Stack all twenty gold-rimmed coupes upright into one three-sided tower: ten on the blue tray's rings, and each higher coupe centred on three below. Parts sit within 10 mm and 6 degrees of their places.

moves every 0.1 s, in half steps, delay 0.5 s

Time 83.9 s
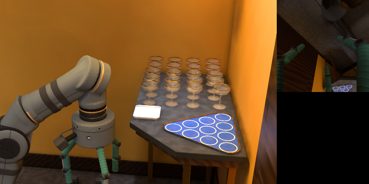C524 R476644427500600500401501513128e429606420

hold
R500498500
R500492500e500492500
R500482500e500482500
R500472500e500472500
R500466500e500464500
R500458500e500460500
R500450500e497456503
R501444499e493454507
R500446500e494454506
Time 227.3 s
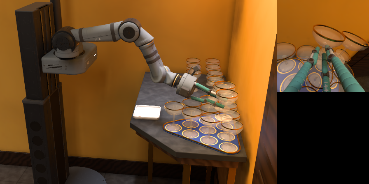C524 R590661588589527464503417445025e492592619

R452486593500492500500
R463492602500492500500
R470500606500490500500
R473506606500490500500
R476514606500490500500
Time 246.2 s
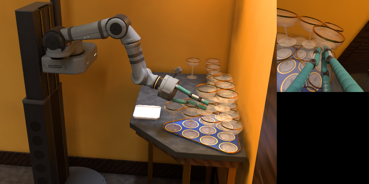C524 R571660579589527464503417445015e481587612

hold
hold
hold
R483496506
R466492514
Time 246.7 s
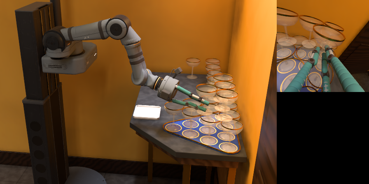C524 R571661579589527464503417445025e481588612

R445486524
R432484534500498500500
R438482554500496500500
R453482575500492500500
R470484595500488500500
R483488605500486500500
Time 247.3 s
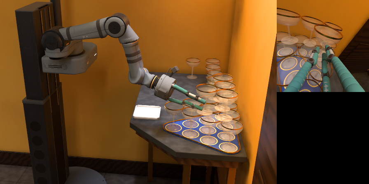C524 R564659582589527464503417445025e477584613

R493494609500486500500
R496500609500486500500e518496564
R500504610500484500500
R503510610500484500500
R504514609500486500500
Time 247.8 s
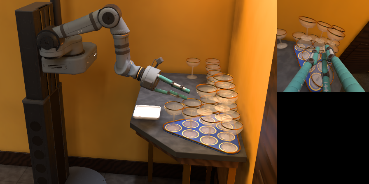C524 R552655603592528472508417445025e471577625

R506512610499484499500
R508518607500484500500
R510520606500484500500
R510520606500484500500
R508522607500484500500
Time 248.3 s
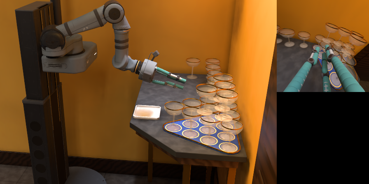C524 R552656633595528484515417446025e473578643

R508522607500484500500
R510522606500484500500
R510522606500484500500
R508522607500484500500
R508522607501484501500
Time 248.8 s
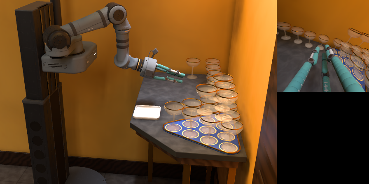C524 R554662662596527498522417449025e474584659

R510522606500484503500
R510522606500484500500
R508524605500482500500
R508522605500482500500
R510522603500484500500
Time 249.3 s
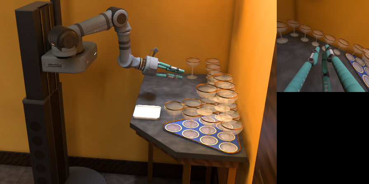C524 R557668691596527512529417453025e474591673

R510522603500484500500
R508522599500484503500
R507518586500486503500e517522537
R507514569500488500500
R507510550500490500500
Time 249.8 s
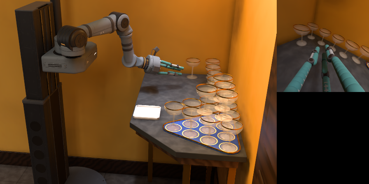C524 R560674720593527526536416458025e476600684

R504506533
R501504516
R500500506500498500500
hold
hold
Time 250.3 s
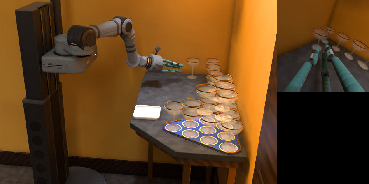C524 R562679742589527536541417463025e480606692

R514508506
R530516513
R547528521
R558532527
R558532527
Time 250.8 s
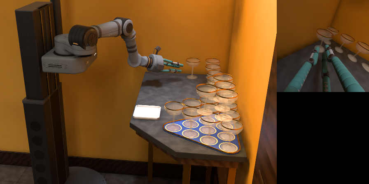C524 R562679744589528538541417463025e480607693

R554528523
R545520520
R537514517
R525510511
R518506507
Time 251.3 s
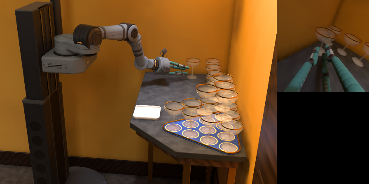C524 R574686749589527537541417463025e489617696

hold
hold
hold
R500500500500500500485
hold
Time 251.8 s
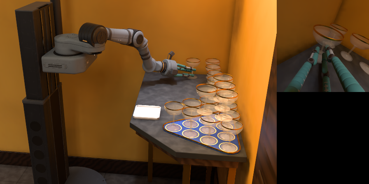C524 R584690753589527537541417463025e494623698

hold
hold
hold
hold
R501498499
R500486497
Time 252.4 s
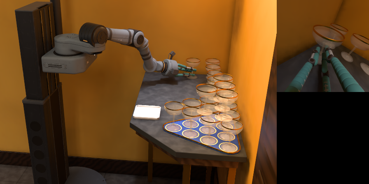C524 R584690753589528538541417464016e495623698

R499472490
R494460469500504500500
R492458443500508500500
R489458421501510499500
R486462407501512499500
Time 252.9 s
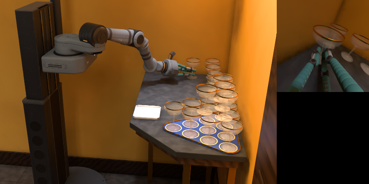C524 R584689753589528537541417464015e495622698

R485466400500514500500
R486470398500514500500
R486470398500514500500
R485472397500514500500
R485472397500514500500e487460456
